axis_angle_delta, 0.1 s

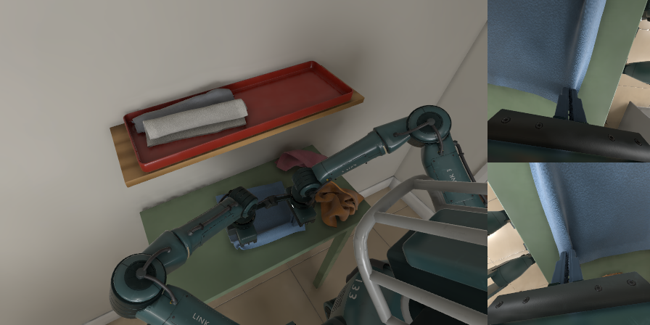R 399 -24 40, 3 0 -100, 99 -11 3, 4. L 419 150 40, 4 0 -100, -99 12 -4, 4. Base. Camera 53 316 836, 60 -29 -75, -44 -90 -1

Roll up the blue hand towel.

right position: -0.7 -0.2 2.8; rotation: -0.08 -0.80 0.59 2.5; gripper: 0.4
left position: -1.1 0.0 2.8; rotation: 0.10 -0.70 0.71 2.1; gripper: 0.4
base: 0.0 0.0 0.0
